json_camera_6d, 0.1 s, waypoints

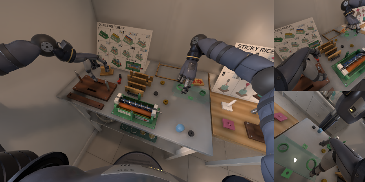R 278 -37 588, -1 61 79, -34 74 -58, 96, tips 15 -12 123, 23 102 126, 6 106 125, -10 40 66, -21 39 59. L -179 -86 512, 37 72 59, -51 68 -52, 64, tips 15 -7 124, 24 -86 125, 7 -86 126, -10 -40 66, -22 -39 59. Base. Head 6 52. Camera 546, 0 -61 -79
{"right": {"position": [0.278, -0.037, 0.588], "rotation": [0.940, 0.278, -0.199, -0.342, 0.741, -0.578], "gripper": 0.096, "thumb": [0.015, -0.012, 0.123], "index": [0.023, 0.102, 0.126], "middle": [0.006, 0.106, 0.125], "ring": [-0.010, 0.040, 0.066], "little": [-0.021, 0.039, 0.059]}, "left": {"position": [-0.179, -0.086, 0.512], "rotation": [0.776, 0.110, -0.621, -0.513, 0.682, -0.520], "gripper": 0.064, "thumb": [0.015, -0.007, 0.124], "index": [0.024, -0.086, 0.125], "middle": [0.007, -0.086, 0.126], "ring": [-0.010, -0.040, 0.066], "little": [-0.022, -0.039, 0.059]}, "base": [0.000, 0.000, 0.000], "head": [0.109, 0.913]}

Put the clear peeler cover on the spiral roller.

{"right": {"position": [0.310, -0.044, 0.602], "rotation": [0.934, 0.284, -0.217, -0.357, 0.738, -0.573], "gripper": 0.096, "thumb": [0.015, -0.012, 0.123], "index": [0.024, 0.106, 0.124], "middle": [0.006, 0.106, 0.125], "ring": [-0.010, 0.041, 0.066], "little": [-0.021, 0.039, 0.058]}, "left": {"position": [-0.179, -0.085, 0.512], "rotation": [0.776, 0.110, -0.621, -0.514, 0.681, -0.521], "gripper": 0.065, "thumb": [0.015, -0.007, 0.124], "index": [0.023, -0.086, 0.126], "middle": [0.007, -0.087, 0.126], "ring": [-0.010, -0.041, 0.065], "little": [-0.021, -0.040, 0.059]}, "base": [0.000, 0.000, 0.000], "head": [0.121, 0.914]}
